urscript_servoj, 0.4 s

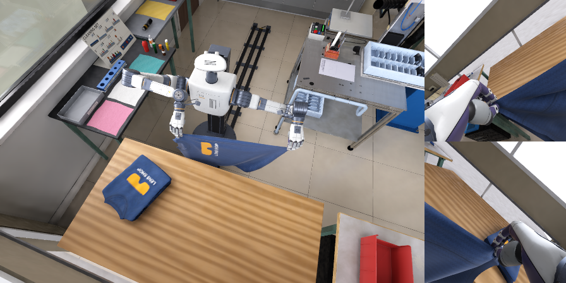R joints 133 38 -96 129 78 -78 86, 444 -59 246, 26 4 -96, 95 16 26, 0, tips 8 53 118, 18 56 125, 3 63 127, -12 54 122, -28 55 109. L joints 145 111 -90 116 83 -95 11, 338 553 243, 26 4 -96, -95 -17 -26, 0, tips 15 -51 120, 18 -61 126, 4 -56 124, -12 -52 122, -28 -54 109. Torso joints 524. Base. Camera 996 315 1333, -45 -15 -88, -30 95 -1
servoj([2.3268, 0.6656, -1.6718, 2.2538, 1.3582, -1.3614, 1.4961]) # right
rq_move(255) # right
set_thumb([0.008, 0.053, 0.118]) # right
set_index([0.018, 0.056, 0.125]) # right
set_middle([0.003, 0.063, 0.127]) # right
set_ring([-0.012, 0.054, 0.122]) # right
set_little([-0.028, 0.055, 0.109]) # right
servoj([2.5368, 1.9414, -1.5637, 2.0264, 1.4464, -1.6526, 0.1864]) # left
rq_move(255) # left
set_thumb([0.015, -0.051, 0.120]) # left
set_index([0.018, -0.061, 0.126]) # left
set_middle([0.004, -0.056, 0.124]) # left
set_ring([-0.012, -0.052, 0.122]) # left
set_little([-0.028, -0.054, 0.109]) # left
set_torso([0.524])
set_base([0.000, 0.000, 0.0000])

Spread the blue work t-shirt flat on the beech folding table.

servoj([2.3323, 0.6654, -1.6680, 2.2601, 1.3619, -1.3669, 1.5017]) # right
set_thumb([0.020, 0.076, 0.104]) # right
set_index([0.020, 0.037, 0.116]) # right
set_middle([0.005, 0.047, 0.120]) # right
set_ring([-0.012, 0.053, 0.122]) # right
servoj([2.5404, 1.9468, -1.5558, 2.0282, 1.4503, -1.6595, 0.1817]) # left
set_thumb([0.020, -0.075, 0.104]) # left
set_index([0.020, -0.035, 0.115]) # left
set_middle([0.005, -0.047, 0.120]) # left
set_base([0.086, -0.002, -0.0001])
